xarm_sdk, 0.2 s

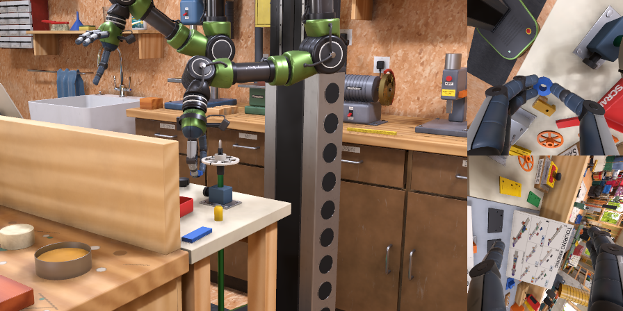R 498 -231 307, 71 34 -61, 44 47 77, 126, tips 0 -75 146, 12 74 147, -12 74 147. L 414 177 56, -6 -5 -100, 70 70 -8, 17, tips 0 16 144, 12 -19 146, -12 -18 146. Base. Camera 1148 1292 380, -59 -78 -21, -80 61 0
right.set_servo_cartesian([498.0, -231.5, 307.5, 128.8, 11.0, 124.0])
right.set_gripper_position(850)
right.move_thumb(0.0, -74.9, 145.6)
right.move_index(11.5, 73.7, 146.7)
right.move_middle(-11.5, 73.7, 146.7)
left.set_servo_cartesian([413.9, 177.2, 56.2, -175.5, -0.5, 135.0])
left.set_gripper_position(116)
left.move_thumb(0.0, 16.1, 143.6)
left.move_index(11.5, -18.6, 146.2)
left.move_middle(-11.5, -17.7, 145.9)
base.move(0.0, 0.0, 0.0)

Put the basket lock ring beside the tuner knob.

right.move_index(11.5, 73.6, 146.8)
right.move_middle(-11.5, 73.6, 146.8)
left.set_servo_cartesian([413.4, 176.2, 21.8, -175.5, 0.1, 133.8])
left.set_gripper_position(16)
left.move_thumb(0.0, -17.2, 123.2)
left.move_index(11.5, 14.2, 129.7)
left.move_middle(-11.5, 13.7, 129.5)
base.move(0.1, 0.0, 0.0)
